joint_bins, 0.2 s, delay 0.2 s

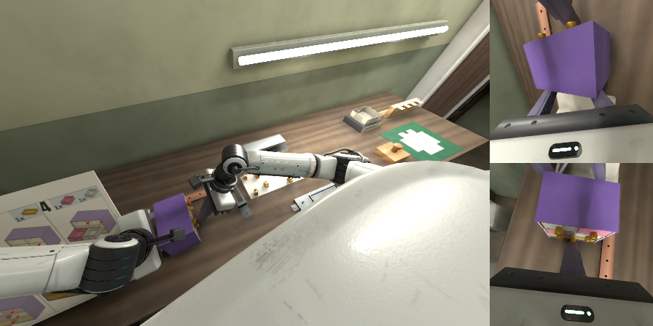R joints 36 37 -56 114 -118 73 157, 388 -41 25, 7 49 -87, 99 -14 0, 0. L joints 100 20 -131 127 -141 66 29, 418 81 48, 52 -7 -85, -84 11 -53, 70. Torso joints 386. Base. Camera 134 -42 552, 54 -36 -76, -55 -84 0

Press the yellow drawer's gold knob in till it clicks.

126 134 130 130 131 127 125 1 128 128 128 128 128 128 128 139 128 128 128 128
